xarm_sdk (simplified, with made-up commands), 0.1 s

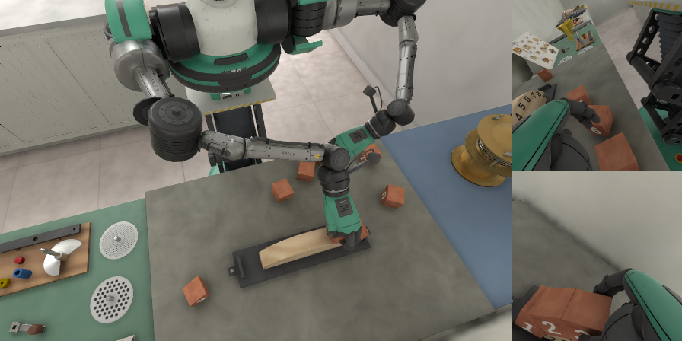R 527 168 120, 8 4 -100, 100 0 8, 44, tips 16 16 125, 24 75 125, 6 75 125, -10 43 56, -22 42 51. L 279 271 91, -18 -12 -98, -15 98 -9, 77, tips 15 -1 124, 23 -92 125, 6 -93 126, -10 -40 66, -22 -39 59. Base. Camera 651 -95 759, -49 13 -86, 28 96 -1
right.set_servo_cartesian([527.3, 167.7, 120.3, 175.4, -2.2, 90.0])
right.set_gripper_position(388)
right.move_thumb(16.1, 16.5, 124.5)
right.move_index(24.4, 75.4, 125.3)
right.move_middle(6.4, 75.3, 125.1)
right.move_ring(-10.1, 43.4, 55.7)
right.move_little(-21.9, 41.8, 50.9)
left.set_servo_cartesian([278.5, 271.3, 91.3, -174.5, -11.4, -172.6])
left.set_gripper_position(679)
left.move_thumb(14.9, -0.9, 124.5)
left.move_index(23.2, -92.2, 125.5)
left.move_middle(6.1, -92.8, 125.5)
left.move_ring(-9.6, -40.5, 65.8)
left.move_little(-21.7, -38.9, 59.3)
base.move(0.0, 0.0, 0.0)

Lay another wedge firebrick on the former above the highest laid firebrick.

right.set_servo_cartesian([527.2, 166.7, 120.4, 175.5, -2.2, 89.9])
right.set_gripper_position(260)
right.move_thumb(18.8, 50.6, 114.4)
right.move_index(22.4, 59.2, 121.7)
right.move_middle(5.6, 58.9, 120.1)
right.move_ring(-10.2, 43.7, 55.5)
right.move_little(-21.5, 41.8, 50.9)
left.set_servo_cartesian([276.5, 271.1, 85.0, -174.5, -11.4, -172.6])
left.set_gripper_position(671)
left.move_thumb(14.9, -2.0, 124.5)
left.move_index(23.7, -91.3, 125.5)
left.move_middle(6.1, -91.3, 125.5)
left.move_ring(-9.6, -40.6, 65.8)
left.move_little(-21.1, -39.7, 58.5)
